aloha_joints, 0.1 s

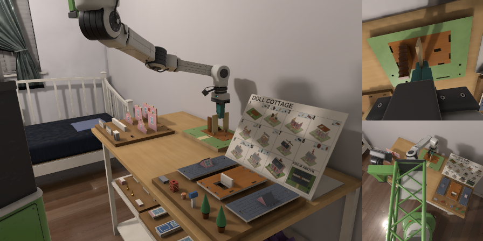R joints -13 67 87 48 -70 -77 -11, 910 -170 918, 0 0 -100, -43 -90 0, 5. Torso joints 573. Base. Camera -341 -763 1314, 79 53 -29, 55 -84 -3
[-0.234, 1.162, 1.511, 0.842, -1.222, -1.343, -0.186, 0.05, 0.573, 0.000, 0.000, 0.000]

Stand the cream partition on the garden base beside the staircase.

[-0.224, 1.148, 1.507, 0.815, -1.216, -1.328, -0.171, 0.00, 0.573, 0.000, 0.000, 0.000]
